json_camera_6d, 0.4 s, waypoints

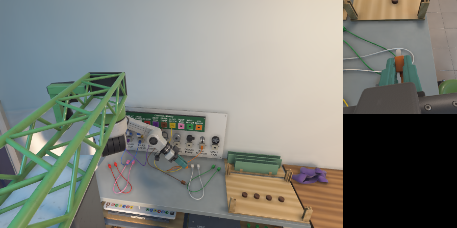R 72 280 1164, 73 67 14, -7 27 -96, 15. Base. Camera 930, 0 -91 -42
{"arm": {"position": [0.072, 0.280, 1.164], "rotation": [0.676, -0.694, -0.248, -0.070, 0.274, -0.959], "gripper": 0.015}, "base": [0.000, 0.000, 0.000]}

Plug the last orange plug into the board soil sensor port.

{"arm": {"position": [0.099, 0.232, 1.196], "rotation": [0.527, -0.830, 0.185, 0.334, 0.002, -0.943], "gripper": 0.000}, "base": [0.000, 0.000, 0.000]}
